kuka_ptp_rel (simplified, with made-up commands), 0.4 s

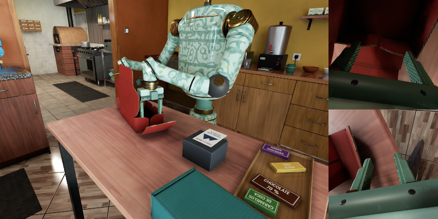R joints 10 34 -5 101 86 -101 -133, 432 -293 55, 22 39 -89, -2 -91 -41, 40. L joints 42 19 -50 96 91 -134 9, 437 116 82, -1 1 -100, -100 3 1, 80. Torso joints 386. Base. Camera 788 832 414, -47 -80 -37, -86 50 2

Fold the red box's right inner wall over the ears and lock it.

R: PTP_REL {A1 0.10, A2 -3.18, A3 -1.41, A4 -1.60, A5 -2.02, A6 2.89, A7 -1.56}
L: PTP_REL {A1 -0.01, A2 0.02, A3 0.03, A4 -0.02, A5 -0.01, A6 0.03, A7 -0.07}
L: GRIP(79.7)
